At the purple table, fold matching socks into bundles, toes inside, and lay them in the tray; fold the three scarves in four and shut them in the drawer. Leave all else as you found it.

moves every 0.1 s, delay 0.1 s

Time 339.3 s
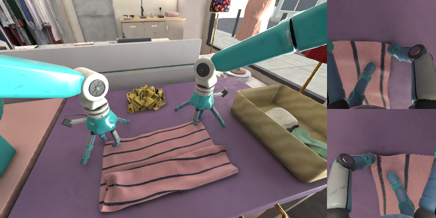C538 R533591356500600499451500413028t500479623i596500608m500520623r404500608e572497311 L453591328500600500413500549028t500520623i594500611m500479623r404500609e424501272 E485538

R500503499 L500503499
R500502499 L501502499
L501501499
R500501499
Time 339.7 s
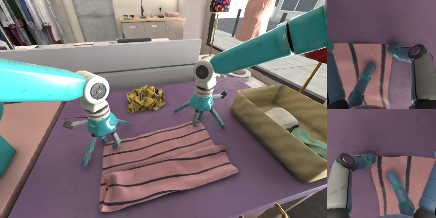C538 R533593356501600500451500413027t500480623i596500608m500520623r404500608e571498311 L453593328500600501413500549028t500520623i594500611m500479623r404500609e425502272 E485538

hold
R500501498 L500500499
Rt500499500 Lm500500501
Lt500491500i502500498m500506501
Lt500487498m500508499
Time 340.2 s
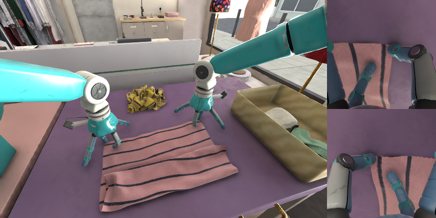C538 R532593356501600500451500413027t500480623i596500608m500520623r404500608e571498311 L454593328500600501413500549027t500520623i594500611m500480623r404500609e425502272 E485538

Lt500486497m500509498
Lt500485494m500510496
Lm500510497
Rt500499501 Lt500493497m500509497
